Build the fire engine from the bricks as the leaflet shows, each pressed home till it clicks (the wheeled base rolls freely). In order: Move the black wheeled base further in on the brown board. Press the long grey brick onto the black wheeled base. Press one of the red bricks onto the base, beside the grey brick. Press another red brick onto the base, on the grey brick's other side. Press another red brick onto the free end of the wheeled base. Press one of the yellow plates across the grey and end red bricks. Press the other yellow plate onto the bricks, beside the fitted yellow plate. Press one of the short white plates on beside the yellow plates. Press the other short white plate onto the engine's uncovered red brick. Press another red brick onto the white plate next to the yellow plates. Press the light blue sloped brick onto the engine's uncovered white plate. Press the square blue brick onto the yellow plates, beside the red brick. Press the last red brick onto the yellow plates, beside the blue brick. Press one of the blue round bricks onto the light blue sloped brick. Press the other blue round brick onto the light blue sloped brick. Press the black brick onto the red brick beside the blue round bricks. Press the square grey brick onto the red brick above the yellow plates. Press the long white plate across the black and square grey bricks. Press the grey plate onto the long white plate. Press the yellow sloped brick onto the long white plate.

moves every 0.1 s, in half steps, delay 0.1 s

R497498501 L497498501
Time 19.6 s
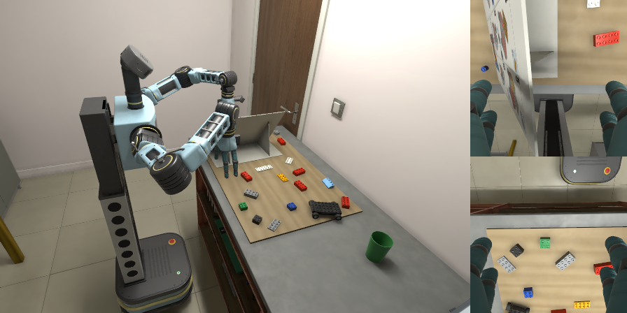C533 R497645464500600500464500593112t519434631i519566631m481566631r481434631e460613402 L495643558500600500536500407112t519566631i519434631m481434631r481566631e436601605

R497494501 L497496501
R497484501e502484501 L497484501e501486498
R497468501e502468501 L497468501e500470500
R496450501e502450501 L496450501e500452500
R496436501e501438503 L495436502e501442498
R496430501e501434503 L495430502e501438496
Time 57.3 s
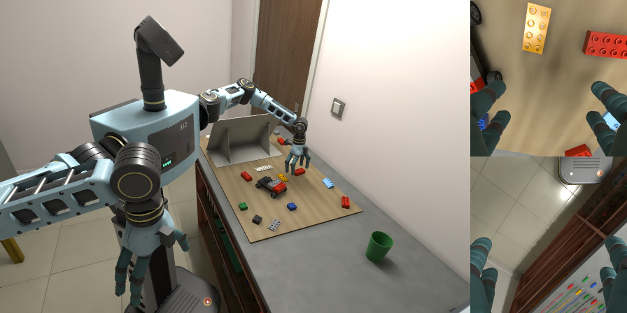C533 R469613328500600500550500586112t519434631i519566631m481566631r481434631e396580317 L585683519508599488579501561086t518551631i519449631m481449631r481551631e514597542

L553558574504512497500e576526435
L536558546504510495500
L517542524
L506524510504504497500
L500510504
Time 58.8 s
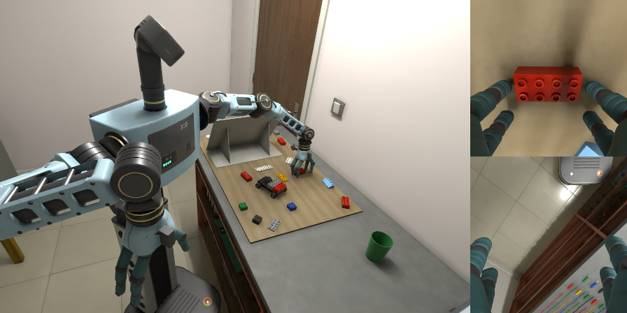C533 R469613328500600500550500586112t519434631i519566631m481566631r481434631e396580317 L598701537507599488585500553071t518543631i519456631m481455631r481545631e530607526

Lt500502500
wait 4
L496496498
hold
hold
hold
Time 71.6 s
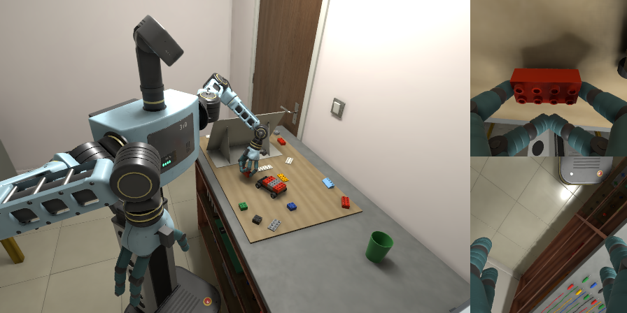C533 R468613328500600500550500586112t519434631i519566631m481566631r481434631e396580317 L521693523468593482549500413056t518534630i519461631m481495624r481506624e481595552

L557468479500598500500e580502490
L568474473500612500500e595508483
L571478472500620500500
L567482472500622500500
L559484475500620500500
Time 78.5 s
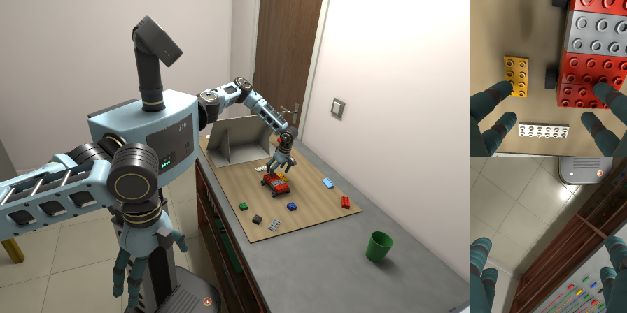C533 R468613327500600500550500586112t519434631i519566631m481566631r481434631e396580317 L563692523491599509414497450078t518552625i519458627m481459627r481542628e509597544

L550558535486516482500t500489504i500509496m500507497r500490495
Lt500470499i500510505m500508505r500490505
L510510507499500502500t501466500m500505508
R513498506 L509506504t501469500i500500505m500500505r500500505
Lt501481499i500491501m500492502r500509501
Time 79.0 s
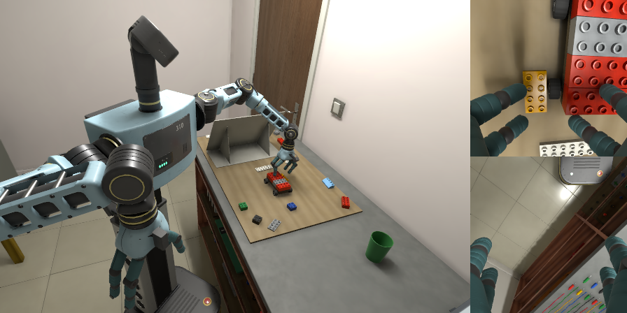C533 R467613327500600500550500586112t519434631i519566631m481566631r481434631e397580317 L569694525493599493409491459069t518557625i519471623m481471622r481529624e512598542

Lt500493499i500488499m500488500r500512499
Lt500492499i500490499r500512498
L497506501t500490499r500508498
L498504504t500489500r500503499
L500502504t500489500
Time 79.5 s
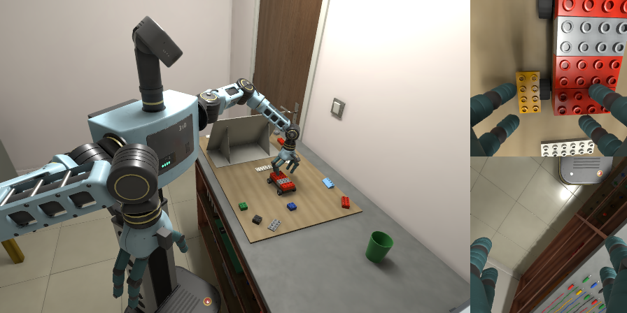C533 R468613327500600500550500586112t519434631i519566631m481566631r481434631e396581317 L570694525493600495410491458068t519545623i519461624m481461624r481541623e512598543

L500502504t500490500
L499500502t500491500
L497500501
L497498501
hold
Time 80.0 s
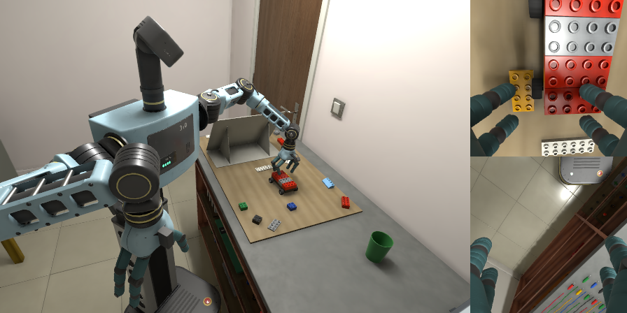C533 R468613327500600500550500586112t519434631i519566631m481566631r481434631e396581317 L570693526493600495410492458060t519536623i519461624m481460623r481541623e511597543

Lt500498501
Lt500500501
L496502498t500501501
L501502489t499502500
L506504478t499503500
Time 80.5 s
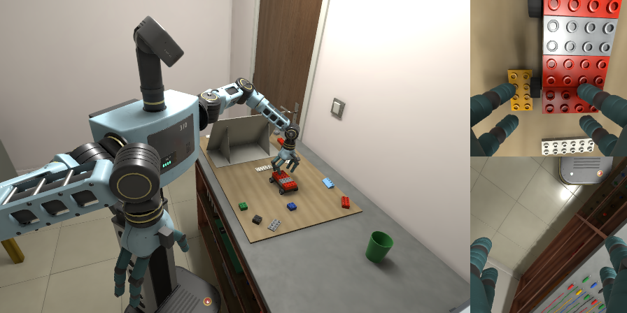C533 R469613327500600500550500586112t519434631i519566631m481566631r481434631e396581317 L570693526494600496410493458058t519535624i519461624m481460623r481541623e510597544

L510504469t500504500
L512504466t500505501
L511502463t500505501
R497500501 L511502463t500506501
L510502465
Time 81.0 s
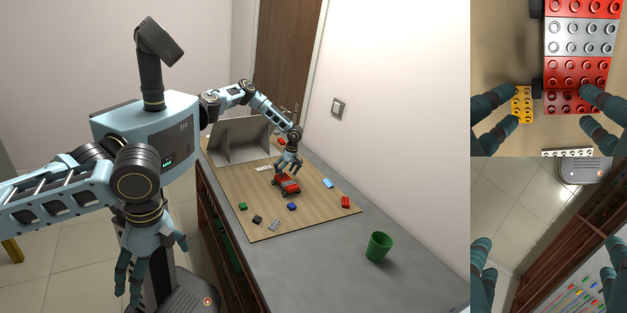C533 R469613327500600500550500586112t519434631i519566631m481566631r481434631e396581317 L572693521494600496410493457060t518537623i519461624m481460623r481541623e513598542

L510502469t500505501
L505496480
L501488489502500496500
L497474501507500490500t501503500
L496466509510500485500
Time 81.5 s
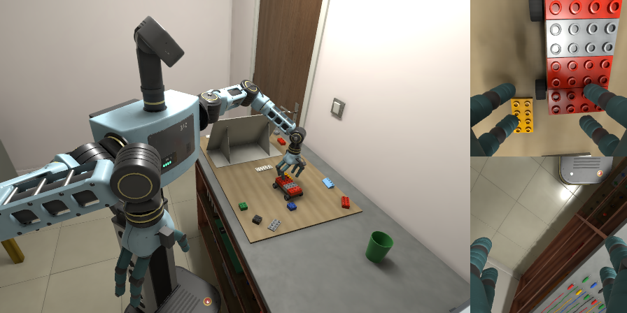C533 R469613327500600500550500586112t519434631i519566631m481566631r481434631e396581317 L574693516494600496410493457065t518541624i519461624m481460623r481541623e516598540

L497472510509500486500t500499499
L497482505t500497499
hold
Lt500498500
hold
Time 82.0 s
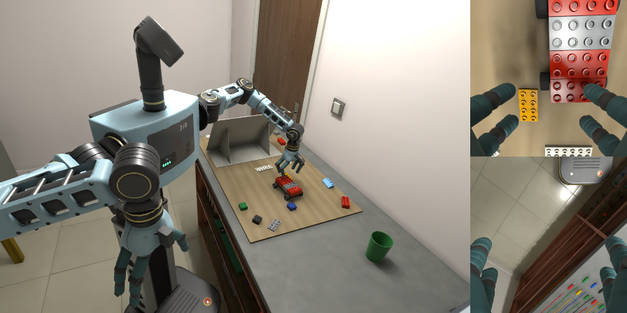C533 R468613328500600500550500586112t519434631i519566631m481566631r481434631e396581317 L574688517501600500410501457064t519541623i519460624m481460623r481541623e512597543

hold
hold
hold
L495500502
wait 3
L502500528t500499498i500502497m500502497r500497497
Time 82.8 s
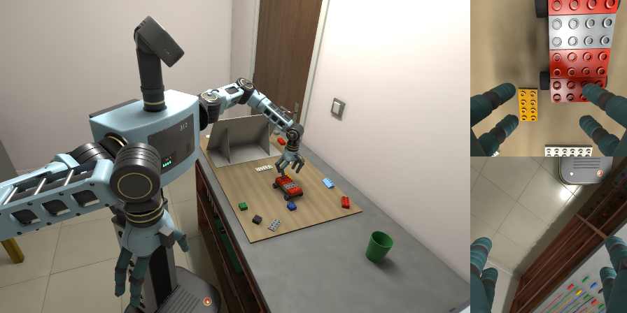C533 R469613327500600500550500586112t519434631i519566631m481566631r481434631e396581317 L574688517501600500410501457063t519540623i519460624m481460623r481541623e511597543

L509502555499502502500t500494493i500506493m500506493r500492493
L514510576t500494493i500506493m500506493
L514518578t500493494i500506494m500506494r500493494
L512532559500502500500t500493494i500506494m500507494r500494494
L507542537t500497498i500502499m500502499r500499499
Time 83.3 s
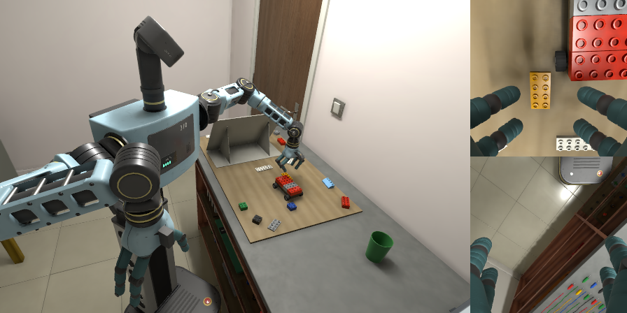C533 R469613328500600500550500586112t519434631i519566631m481566631r481434631e396581317 L576690528500600500409500458049t519533616i519467616m481467616r481532616e511597543

L503550517t500495499i500507498m500507498r500493498
L499552506t500498499i500503498m500502498r500498498
L496538503t500496498i500507497m500507497r500493497
L497522501t500493496i500511495m500511495r500489495
Lt500502500i500498500m500499500r500501500
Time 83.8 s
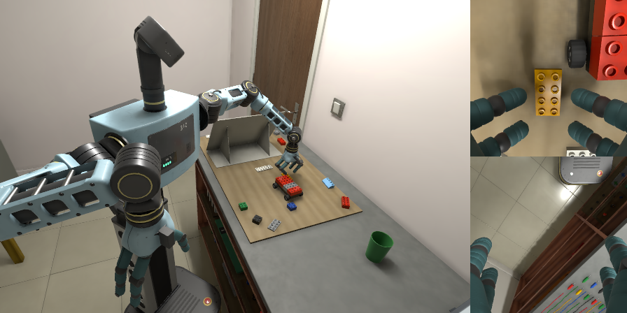C533 R469613327500600500550500586112t519434631i519566631m481566631r481434631e396581317 L577699531500600500409500459036t519526613i519474613m481474613r481526613e516599540

Lt500503500i500496500m500496500r500504500
Lt500504501m500494501
Li500497500
Lr500501500
hold
L498498499
hold
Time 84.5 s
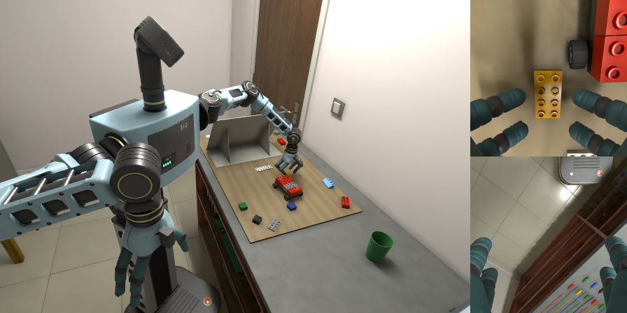C533 R469613328500600500550500586112t519434631i519566631m481566631r481434631e396581317 L577700531500600500409500459039t519528612i519472612m481473612r481528612e516599540

hold
L500520500500502500500t500498497i500502497m500502497r500497497
L500542500
L500550500t500498498i500503498m500502498
L498542499t500496499i500504499m500504499r500496499
L498524499t500496499i500504499m500504499r500495499
L497512501t500496499i500504499m500504499
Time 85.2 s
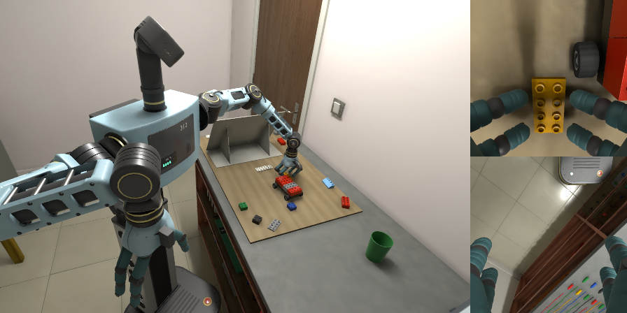C533 R469613328500600500550500586112t519434631i519566631m481566631r481434631e396581317 L577706531500600500409500460034t519525610i519475610m481475610r481525609e520601537

Lt500495500i500506500m500505500r500495500
Lt500495500i500505500m500505500r500495500
Lt500495500i500505500m500505500r500495500
Lt500500499i500502499m500502499r500498499
Lt500499498i500504497m500503497r500497497
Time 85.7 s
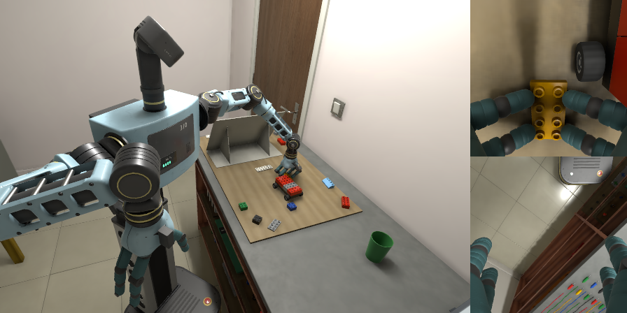C533 R469613328500600500550500586112t519434631i519566631m481566631r481434631e396581317 L577708531500600500409500460023t519519609i519480610m481480610r481519609e520602537

Lt500497498i500505497m500505497r500496497
hold
L497500501r500495499
L497494501
L497488501
L498480499
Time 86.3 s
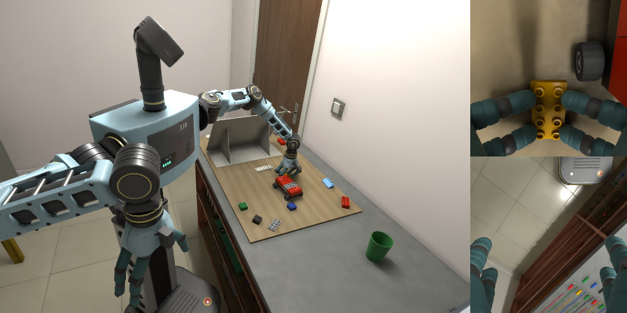C533 R469613327500600500550500586112t519434631i519566631m481566631r481434631e396581317 L577708531500600500409500460020t519518608i519482609m481482608r481518609e520602537

L498472499
L498462499
L498454499
L499442488
L501436476500498500500
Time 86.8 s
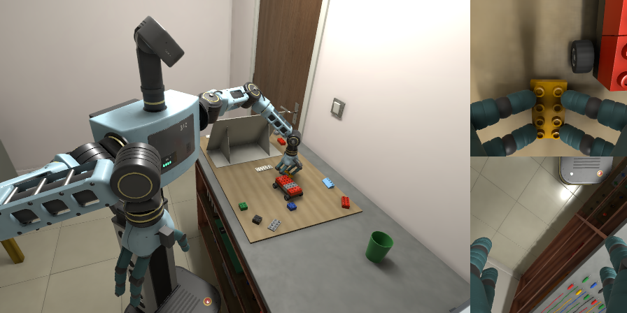C533 R469613328500600500550500586112t519434631i519566631m481566631r481434631e396581317 L577703531500600500409500460020t519518609i519482609m481482609r481518609e518600539

L502438445500496500500
L504446413
L506462385500496500500
L507478370500496500500
L507492375500494500500
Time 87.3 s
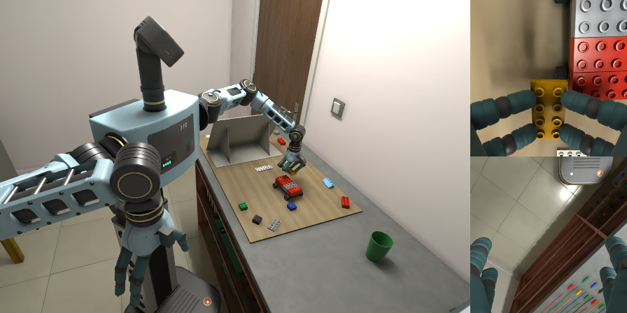C533 R469613328500600500550500586112t519434631i519566631m481566631r481434631e396581317 L578692520500600500409500458020t519518609i519482609m481482609r481518609e515598541

L506500385500494500500
L504508409e545506466
L503512430500496500500
L501510456
hold
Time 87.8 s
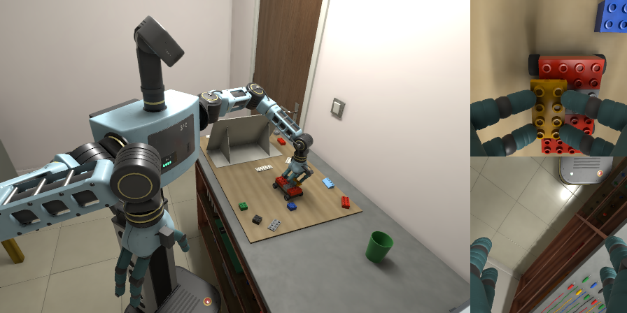C533 R469613327500600500550500586112t519434631i519566631m481566631r481434631e396581317 L580692499500600501411500455020t519518609i519482609m481482609r481518609e523600534

hold
hold
hold
L498500499497500501500
hold
L498502499499500502500
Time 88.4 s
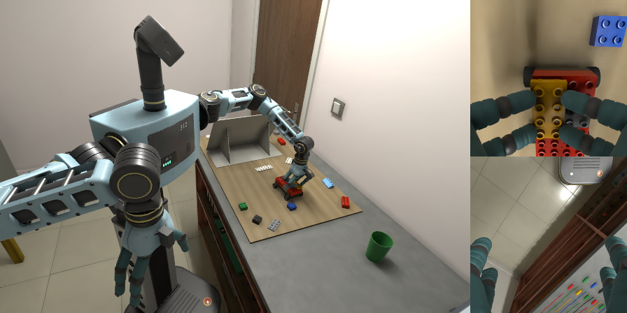C533 R469613328500600500550500586112t519434631i519566631m481566631r481434631e396581317 L580693496500600501411500454020t519518609i519482609m481482609r481518609e525600533

L498504499
L497506501
L497506501
L497510501
L500516500
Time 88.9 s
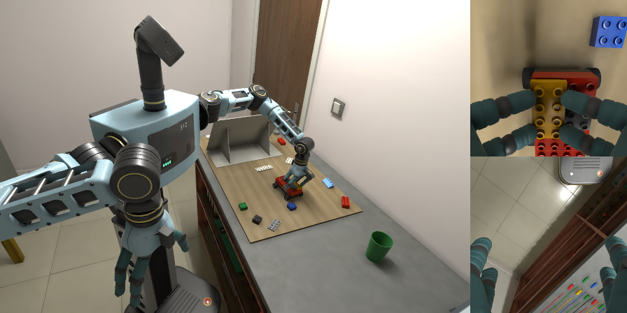C533 R469613327500600500550500586112t519434631i519566631m481566631r481434631e396580317 L580694496499600500411499454020t519518609i519482609m481482609r481518609e525600532

L500522500
L500528500
L501528503
L500522504499500502500
L497516505
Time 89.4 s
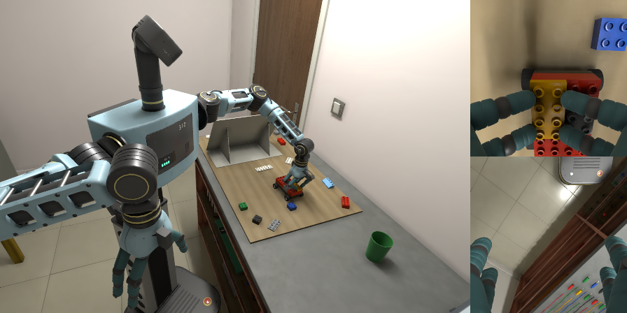C533 R468613327500600500550500586112t519434631i519566631m481566631r481434631e396580317 L580695495500600500411500454020t519518608i519481608m481481608r481518608e527601531

L497510505
L497504505
L496500505
L496498503
hold
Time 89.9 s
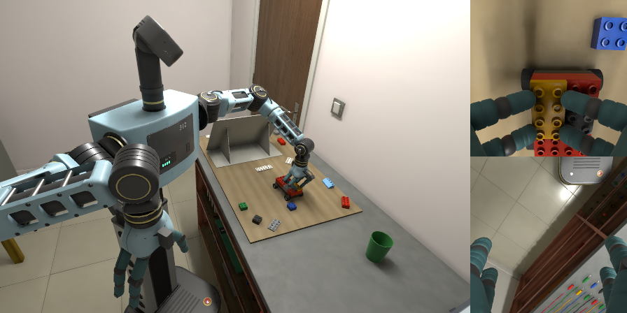C533 R468613327500600500550500586112t519434631i519566631m481566631r481434631e396580317 L580695495499600500411499454020t519518608i519482608m481482608r481518608e526601532

hold
hold
hold
L497500501
hold
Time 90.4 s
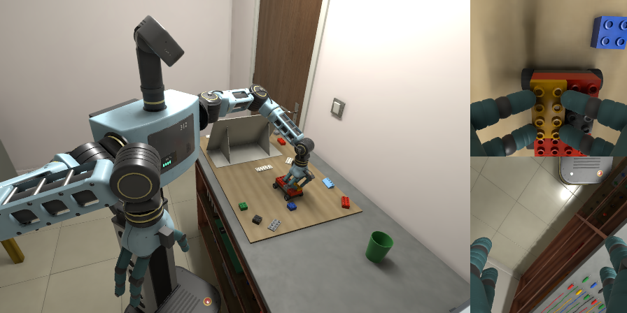C533 R469613327500600500550500586112t519434631i519566631m481566631r481434631e396580317 L580695495499600500411499454020t519518609i519482609m481482608r481518609e526600532

Lt500498499i500504499m500503499r500497498
Lt500499500i500501500m500501500r500499500
L497498501t500501500i500499500m500499500r500501500
L497496501t500503500i500496500m500496500r500503500
L497492501t500506500i500494500m500495500r500506500
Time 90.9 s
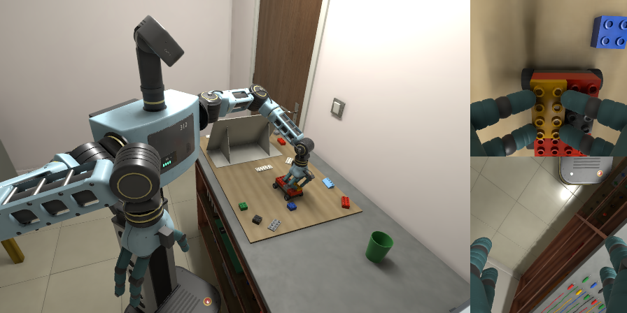C533 R469613327500600500550500586112t519434631i519566631m481566631r481434631e396580317 L580695495499600500411499454020t519518609i519482609m481482609r481518609e526600532

L500480500t500509503i500491503m500492503r500509503
L500470500r500508503
L498472499m500495503
hold
L497492501i500499501
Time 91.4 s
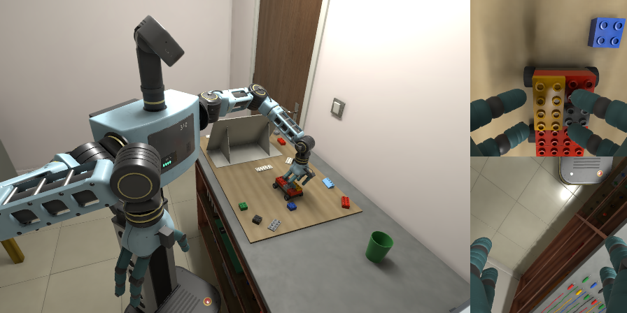C533 R469613327500600500550500586112t519434631i519566631m481566631r481434631e396580317 L580692495499600500411499454037t519527611i519473611m481474611r481526611e525600533

hold
hold
B499500500
B494504497
B484510492
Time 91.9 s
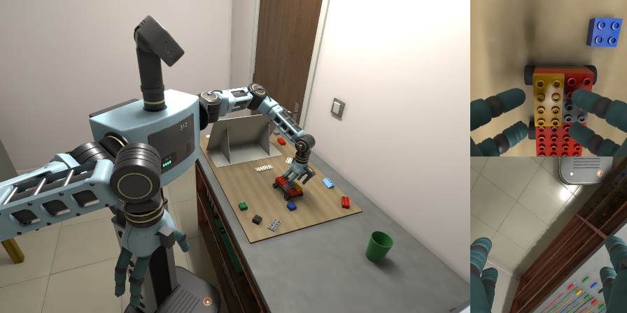C533 R469613327500600500550500586112t519434631i519566631m481566631r481434631e396580317 L580691496499600500411499454039t519527612i519472612m481472612r481528612e524599533

B473518486
B463525482
B454531478
B448534475
B446536474
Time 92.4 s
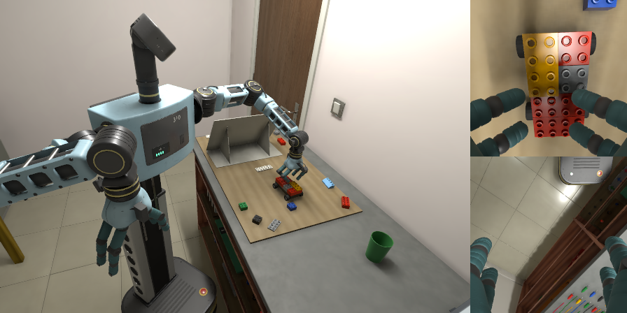C533 R455613341500600500555500584112t519434631i519566631m481566631r481434631e382581336 L575690504499600500409499459039t519527612i519472612m481472612r481528612e521599545

B446537474
B449535475
B454531477
B461526480
B470520485
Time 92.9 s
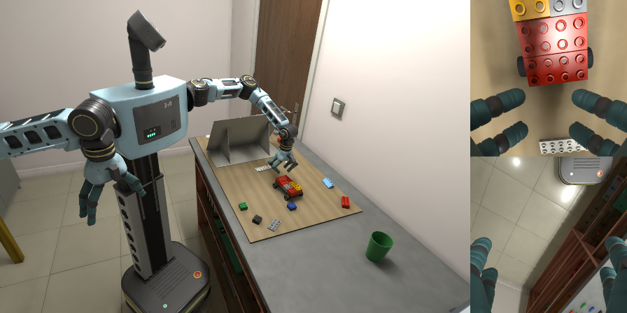C533 R431613373500600500563500578112t519434631i519566631m481566631r481434631e359580370 L566691522499600500405499468039t519527612i519472612m481472612r481528612e517599565

B481512491
hold
hold
hold
hold
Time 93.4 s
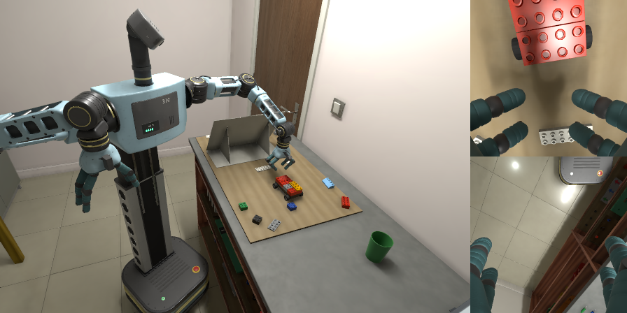C533 R425613379500600500564500577112t519434631i519566631m481566631r481434631e352581382 L564691526499600500405499470039t519527612i519472612m481472612r481528612e516599572

hold
hold
hold
hold
hold
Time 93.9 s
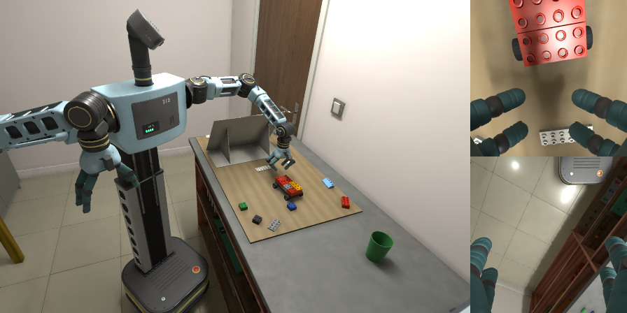C533 R425613380500600500564500577112t519434631i519566631m481566631r481434631e352581382 L564691526499600500405499470039t519527612i519472612m481472612r481528612e516599573

L498466499501488498500
L498428501501474498500
L497384503501456498500
L497358503501442498500
L498340501501432498500
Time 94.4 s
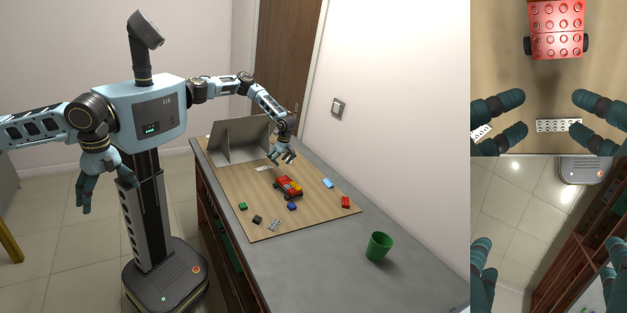C533 R426613379500600500564500577112t519434631i519566631m481566631r481434631e352581382 L564682526500600500408500460039t519527612i519472612m481472612r481528612e514598575

L498330501500428500500
L496328505502426501500
L493330519501426502500
L485348552501426502500
L477372587499426502500
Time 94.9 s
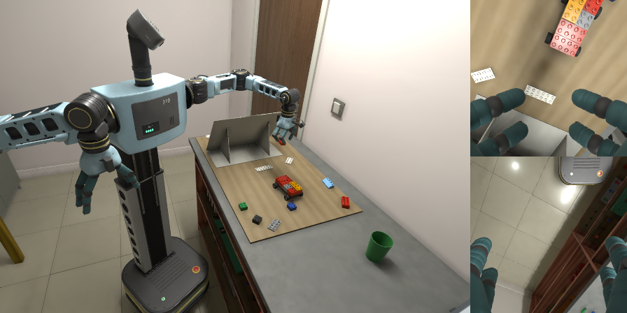C533 R426613379500600500564500577112t519434631i519566631m481566631r481434631e353580382 L564648527501600500440500420039t519527612i519472612m481472612r481528612e509595580

Re500498500 L467414624499426502500e435512552
L460450649500426500500
L456478662501426502500
L456494668501426502500
L456498668501426502500e399492548
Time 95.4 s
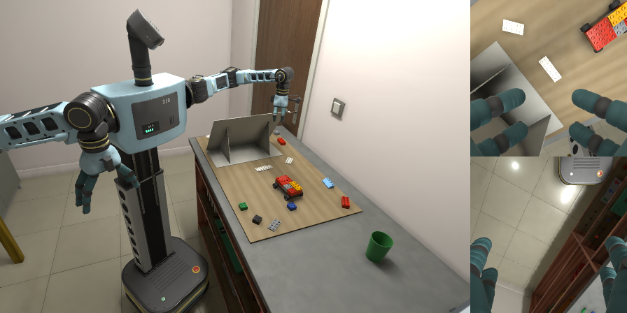C533 R425613379500600500564500577112t519434631i519566631m481566631r481434631e352580382 L559634548501600499480499402039t519527612i519472612m481472612r481528612e496596590

Re500500500 L456500670502426501500e397468539
L456498670502426501500e404458531
L455496672502428501500e419472523
L456494670502428501500
L456496670502428501500
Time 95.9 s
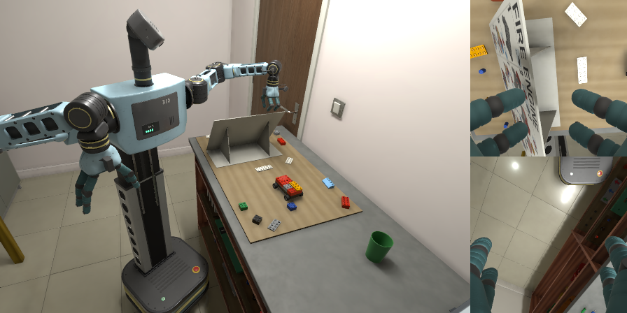C533 R426613379500600500564500577112t519434631i519566631m481566631r481434631e353580382 L551634581500600499529499404039t519527612i519472612m481472612r481528612e477593598

L456500670502426501500
L456500670502426501500e468496503
L456504668502426501500e481498501
L455516664502426501500e498502499
L460548649504426501500e506510500
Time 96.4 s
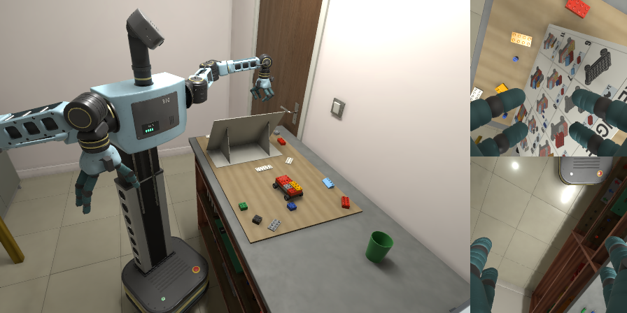C533 R425613379500600500564500577112t519434631i519566631m481566631r481434631e352580382 L542634617500600499575499433039t519527612i519472612m481472612r481528612e469592599

L466586626504426501500
L478622585504428501500
L486650550504428499500
L494664521502428499500e505560495
L496670505502426499500
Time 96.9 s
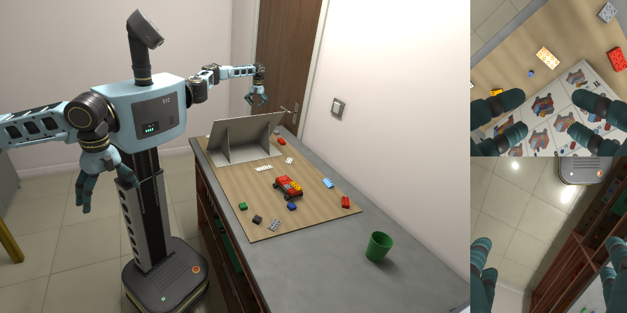C533 R426613379500600500564500577112t519434631i519566631m481566631r481434631e352580382 L537653637500600499597500477039t519527612i519472612m481472612r481528612e471596599

L498670499502426501500
L499668498502428501500
R498500499 L498654499502428499500e536570483
L500636500502430499500e538568477
L500610500502438499500e534564474
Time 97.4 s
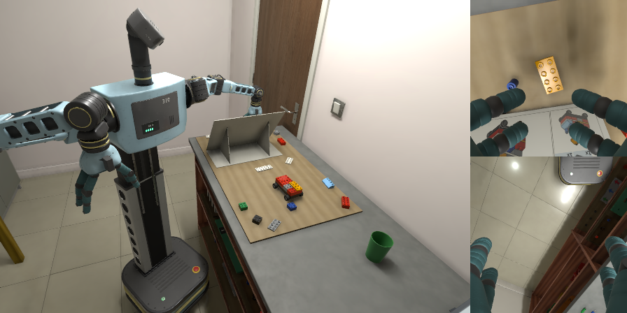C533 R426613379500600500564500577112t519434631i519566631m481566631r481434631e352580382 L537686638500600500597501526039t519527612i519472612m481472612r481528612e476608596

L500582500502450499500e531546478
L499550498501466498500
hold
hold
L498502499500498500500
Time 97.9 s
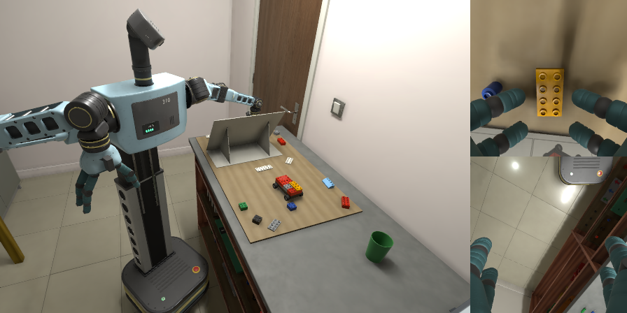C533 R426613379500600500564500577112t519434631i519566631m481566631r481434631e352580382 L537700637500600500586500551039t519527612i519472612m481472612r481528612e481617593

hold
hold
hold
L499522502t500497498i500503498m500503498r500497498
L499542502500502500500
